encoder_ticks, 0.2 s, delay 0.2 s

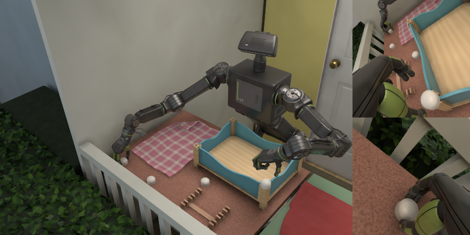R joints 56 30 -27 47 43 -58 -8, 687 -373 21, 4 0 -100, 100 6 4, 37, tips 15 20 124, 24 71 126, 6 72 125, -9 40 59, -21 39 54. L joints 68 67 -42 89 115 -96 -56, 435 345 233, 1 -3 -100, -15 99 -3, 64, tips 15 -7 125, 23 -86 125, 6 -86 126, -10 -40 66, -21 -39 59. Torso joints 359. Base. Camera 1407 888 1281, -54 -61 -58, -71 70 -6
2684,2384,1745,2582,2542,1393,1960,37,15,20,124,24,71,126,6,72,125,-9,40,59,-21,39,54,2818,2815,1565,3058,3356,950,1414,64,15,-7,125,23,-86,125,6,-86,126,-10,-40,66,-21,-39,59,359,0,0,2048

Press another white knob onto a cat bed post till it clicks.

2727,2406,1750,2643,2539,1302,1990,22,17,42,119,23,60,123,6,61,122,-10,42,57,-21,41,51,2818,2815,1565,3058,3356,951,1414,63,15,-7,125,23,-86,125,6,-86,126,-10,-41,66,-21,-39,59,359,0,0,2048
